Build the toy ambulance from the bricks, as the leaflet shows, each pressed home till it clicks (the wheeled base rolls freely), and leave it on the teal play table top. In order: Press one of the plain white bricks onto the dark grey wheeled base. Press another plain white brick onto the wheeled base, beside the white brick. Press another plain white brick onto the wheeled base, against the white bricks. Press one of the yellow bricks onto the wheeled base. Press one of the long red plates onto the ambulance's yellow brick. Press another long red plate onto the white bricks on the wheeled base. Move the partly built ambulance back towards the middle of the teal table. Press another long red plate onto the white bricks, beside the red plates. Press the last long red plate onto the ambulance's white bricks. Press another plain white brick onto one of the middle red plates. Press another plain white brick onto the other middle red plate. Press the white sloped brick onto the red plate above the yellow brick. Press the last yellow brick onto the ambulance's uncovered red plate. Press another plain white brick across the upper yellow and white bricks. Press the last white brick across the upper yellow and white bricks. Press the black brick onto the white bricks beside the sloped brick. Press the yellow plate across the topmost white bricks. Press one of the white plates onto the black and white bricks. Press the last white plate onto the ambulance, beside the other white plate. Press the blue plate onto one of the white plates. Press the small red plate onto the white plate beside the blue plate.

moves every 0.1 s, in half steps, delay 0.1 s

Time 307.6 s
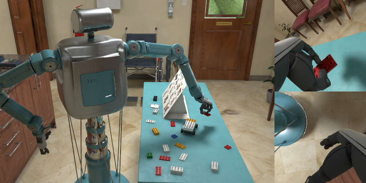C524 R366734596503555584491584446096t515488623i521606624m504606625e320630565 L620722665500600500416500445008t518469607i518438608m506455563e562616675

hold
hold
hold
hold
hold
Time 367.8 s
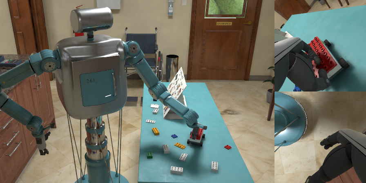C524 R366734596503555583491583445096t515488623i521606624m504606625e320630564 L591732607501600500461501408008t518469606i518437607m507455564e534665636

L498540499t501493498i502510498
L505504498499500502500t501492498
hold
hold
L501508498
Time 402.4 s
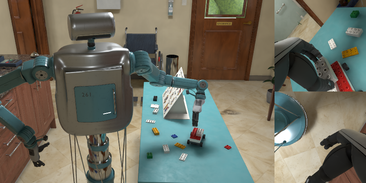C524 R370733568525555580477583450096t515488623i521606624m504606625e318630550 L591711617499600499531501595057t515489624i521417625m504416625e535647639

L500530500501504498500
L500510500
hold
hold
L501502507
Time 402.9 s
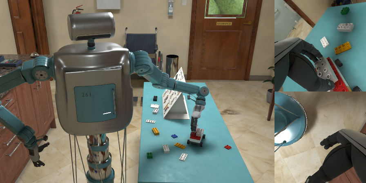C524 R370733568525555580477583450096t515488623i521606624m504606625e318630550 L591718617500600500537500593057t515489624i521417625m504416625e537649636

L503506513
L503516508500502500500
L502524501
L503522499
L504516500
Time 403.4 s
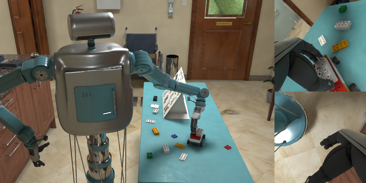C524 R370733568525555580477583450096t515488623i521606624m504606625e318630550 L592723619500600500537500593057t515489624i521417625m504416625e540649634

L503508499
hold
hold
hold
L500502500
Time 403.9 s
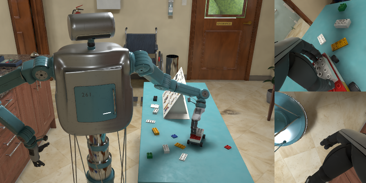C524 R370733568525555580477583450096t515488623i521606624m504606625e318630550 L592724619500600500537500593057t515489624i521417625m504417625e540650633

L501506498
L501506498
L503506499
L502510501
L502514501
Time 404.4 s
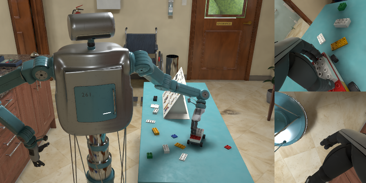C524 R370734568525555580477583450096t515488623i521606624m504606625e318630550 L592725618500600500537500593057t515489624i521417625m504417625e541650633

L503520499
L503528499
L503534499
L504536500
L504536502
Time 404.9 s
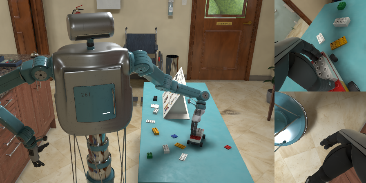C524 R370734568525555580477583450096t515488623i521606624m504606625e318630550 L592726618500600499538501593057t516489624i522418625m504417625e543650631

L504504500500500500500
hold
hold
hold
hold
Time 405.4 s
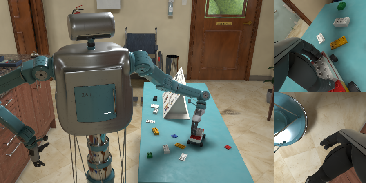C524 R370734568525555580477583450096t515488623i521606624m504606625e318630550 L592726618500600499538501592057t516490624i522418625m504417625e543650631

hold
L502504501
L500502500
L500500500
L500502500t501475496i499516498m500508499
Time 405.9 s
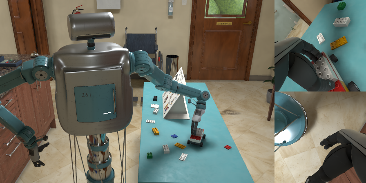C524 R370734568525555580477583450096t515488623i521606624m504606625e318630550 L592726618500600499538501593057t516490624i522418625m504417625e542650631

L500506500500498500500t500496500i500503500m500502500
L500508500t500501500i500499500m500499500
L500506500502498501500t500501500i500498500m500498500
Lt501501500i500498500m500498500
Lt501501500i500498500m500497500
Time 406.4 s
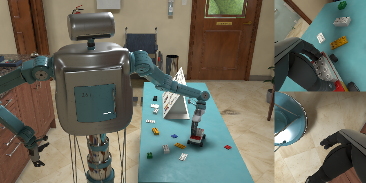C524 R370733568525555580477583450096t515488623i521606624m504606625e318630550 L592726618499600500537501593062t515493624i522416625m504415625e542650631

Lt500507500i500493500m500492500
Lt499508500i500488500m500488500
Lt499505500i500489500m500488500
Li499496500m500491500
Li499503500m500500501
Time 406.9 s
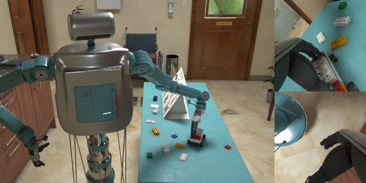C524 R370733568525555580477583450096t515488623i521606624m504606625e318630550 L592727618499600500537501593081t515499624i521403625m504402625e542650631

Lt500501500i500505500
Lt500501500i500505500m500502500
Lt500499500m500502500
Lt500499500i500501500
Lm500501500
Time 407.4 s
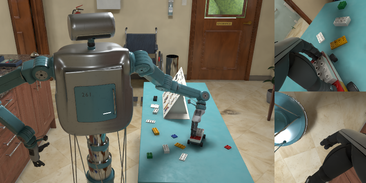C524 R370733568525555580477583450096t515488623i521606624m504606625e318630550 L592727618499600500537500593077t515499624i521408625m504405625e542650631

hold
L500492500m500502500
L500470500m500502500
L488452501m500502500
L456450503
L428460504
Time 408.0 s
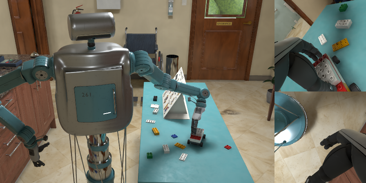C524 R370733568525555580477583450096t515488623i521606624m504606625e318630550 L591721618500600500537500593076t515498624i521408625m504407625e539649635

L414472506
L415480504
L424486504
L443490502
L470496503
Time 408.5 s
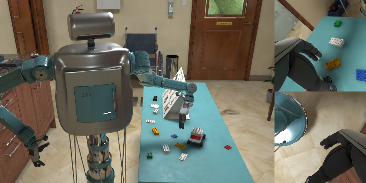C524 R370733568525555580477583450096t515488623i521606624m504606625e318630550 L570713620500600500537500593075t515498624i521408625m504408625e514648645

hold
hold
hold
B500500501
B498501508
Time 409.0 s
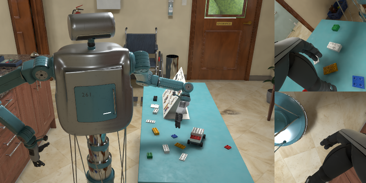C524 R370733568525555580477583450096t515488623i521606624m504606625e318630550 L567713620499600500537500593075t515498624i521408625m504408625e513648646

B496503518
B493505530
B491506541
B489508550
B487509558
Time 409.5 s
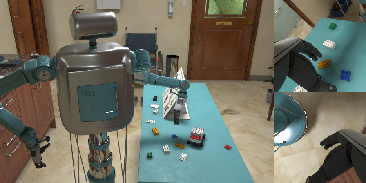C524 R373733565518555582482583448096t515488623i521606624m504606625e323630542 L565713634499600500529500596075t515498624i521408625m504408625e508648654

B485510565
B484510571
B484511575
B483511577
B483511577
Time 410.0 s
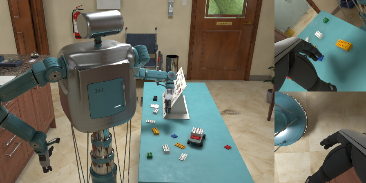C524 R384733556494555583497583445096t515488623i521606624m504606625e345630518 L549713676500600500500500600075t515498624i521408625m504408625e487648682

L500500500 B483511575
B484511572
B485510568
B486509561
B488508553
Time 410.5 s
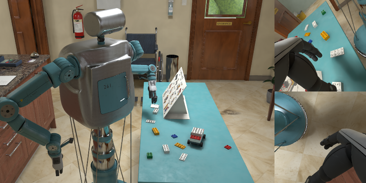C524 R396733551473555579511583446096t515488623i521606624m504606625e365630506 L526713708500600499475501597075t515498624i521408625m504408625e467648697

B491507544
B493505534
B495504523
B497502512
hold
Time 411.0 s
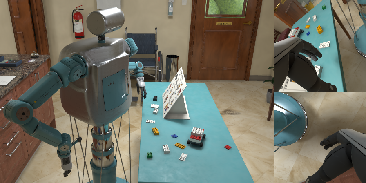C524 R404733550461555574519583448096t515488623i521606624m504606625e380630500 L508713725500600499461500592075t515498624i521408625m504408625e451648705

hold
hold
hold
L504500502500498500500
L525502508500484500500
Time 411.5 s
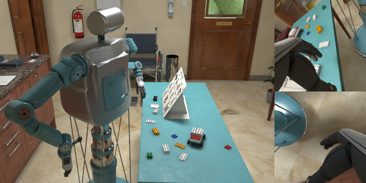C524 R404733550461555574519583448096t515488623i521606624m504606625e380630500 L507713725500600499460500592075t515498624i521408625m504408625e450648705

L552508517501468498500
L569524524501450498500
L572538525500438500500
L573544524500432500500
L571546523502430501500
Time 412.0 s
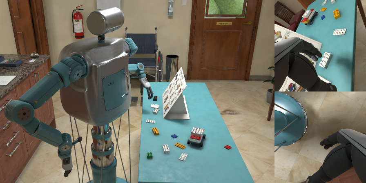C524 R404733550461555574519583448096t515488623i521606624m504606625e380630500 L520718730500600499432500573075t515498624i521408625m504408625e456653704

L567550523502436501500
L560550519501448498500
L543548513501466498500
L521544506503484499500
L508528502503494499500
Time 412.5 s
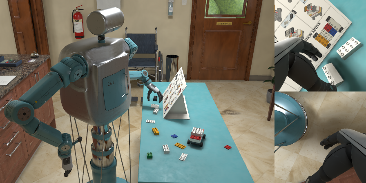C524 R404733550461555574519583448096t515488623i521606624m504606625e380630500 L536731735500600499405500530075t515498624i521408625m504408625e467663698

hold
L500502500500500500500
hold
hold
L500508500
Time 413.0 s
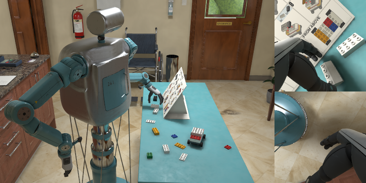C524 R404733550461555574519583448096t515488623i521606624m504606625e380630500 L537734735500600500404500529075t515498624i521408625m504408625e468663698

L498520499t500497500i500502500m500503500
L500530500500498500500t500495500i500503500m500501500
L500532500t500497500m500502500
L500524500t500494500i500506500m500505500
L500516500
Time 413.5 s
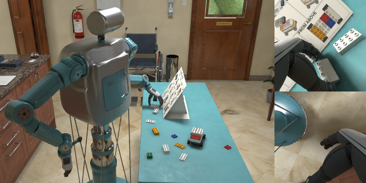C524 R404733550461555574519583448096t515488623i521606624m504606625e380630500 L537740735500600500404500528069t515495624i521411625m504410625e471665697

Lt500495500i500506500m500505500
Lt500500501i500501500m500505500
Lm500505500
Lt500492500i500505500m500502500
L500496500t501475497i500515499m500505499
